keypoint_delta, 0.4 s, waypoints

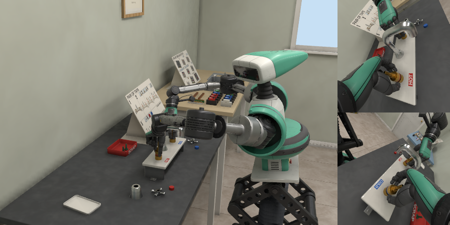R 36 702 1686, 0 100 0, -12 0 -99, 34, tips 15 22 124, 24 72 126, 7 71 125, -10 40 66, -21 39 59. L -30 703 1484, 1 100 0, 24 0 -97, 33, tips 15 -23 124, 24 -71 125, 7 -71 125, -10 -40 66, -21 -39 60. Base. Camera 812, 1 33 94, 100 -2 0

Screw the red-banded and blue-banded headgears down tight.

R500500501467500497532499499t500500500m500500500r500500500l500500499 L501500502529500512471500488t500500500i500500500m500499500r500500500l500500500 B500500500
